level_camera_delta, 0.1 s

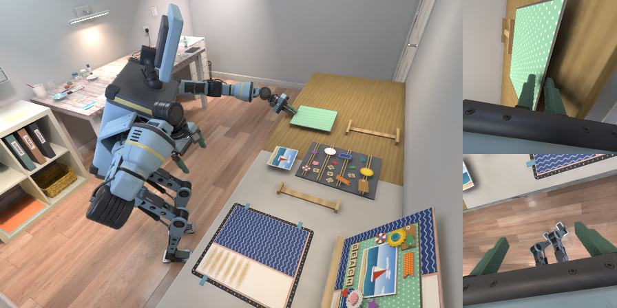R -171 573 696, 21 97 13, -45 22 -87, 110. L 320 791 1327, 79 44 -42, -39 90 20, 17. Base. Camera 819, -4 63 77, 100 7 0

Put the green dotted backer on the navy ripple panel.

R500500500 L508503497500500500500 B500500500
